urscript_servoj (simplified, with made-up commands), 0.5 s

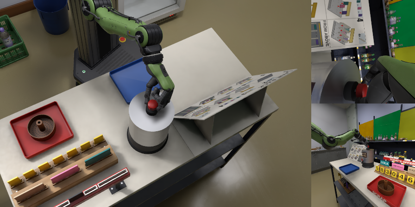R joints 34 26 80 -68 -27, 652 -454 1113, 10 -65 -76, 99 14 1, 15, tips 14 26 124, 15 68 125, 7 44 69, -10 40 61. Torso joints 863. Base. Camera 918 -890 2058, -24 41 -88, 76 64 9
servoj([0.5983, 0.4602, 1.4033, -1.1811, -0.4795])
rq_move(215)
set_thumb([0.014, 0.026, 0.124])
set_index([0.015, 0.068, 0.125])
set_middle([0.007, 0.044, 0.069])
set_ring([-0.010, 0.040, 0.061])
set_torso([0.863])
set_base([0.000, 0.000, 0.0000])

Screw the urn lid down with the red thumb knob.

servoj([0.7989, 0.4759, 1.1664, -1.4390, 0.4751])
rq_move(254)
set_thumb([0.017, 0.042, 0.120])
set_index([0.017, 0.053, 0.121])
set_middle([0.007, 0.044, 0.065])
set_ring([-0.010, 0.042, 0.056])
set_base([0.000, 0.000, -0.0003])
